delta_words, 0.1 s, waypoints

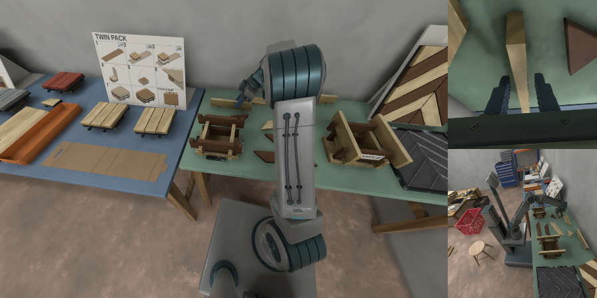R 66 484 605, -50 86 9, -17 0 -99, 32. Base. Camera 1320, 0 83 56, 100 0 0

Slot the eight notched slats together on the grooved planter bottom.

R left 4 down 5 tipaway 0 B500500500
